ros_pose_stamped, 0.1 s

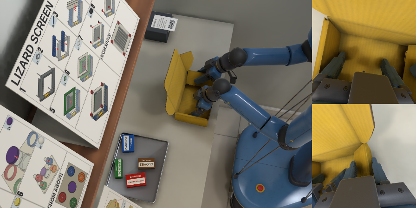R 509 -83 935, 65 10 -75, -4 -98 -17, 41. L 504 46 900, 44 -1 -90, -3 -100 0, 94. Base. Camera 428 879 2506, 13 -44 -89, -97 -23 -3
right_pose: {position: {x: 0.5088, y: -0.0826, z: 0.9349}, orientation: {x: -0.934, y: 0.051, z: -0.346, w: 0.074}}
right_gripper: {position: 0.0406}
left_pose: {position: {x: 0.5038, y: 0.0455, z: 0.8995}, orientation: {x: 0.974, y: -0.013, z: 0.228, w: 0.003}}
left_gripper: {position: 0.0937}
base: {forward: 0.0000, left: 0.0000, turn_left: 0.000}

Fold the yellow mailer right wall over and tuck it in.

right_pose: {position: {x: 0.5098, y: -0.0807, z: 0.9206}, orientation: {x: -0.933, y: 0.029, z: -0.357, w: 0.019}}
right_gripper: {position: 0.0404}
left_pose: {position: {x: 0.5021, y: 0.0461, z: 0.8875}, orientation: {x: 0.976, y: -0.016, z: 0.219, w: 0.004}}
base: {forward: 0.0000, left: 0.0001, turn_left: 0.000}
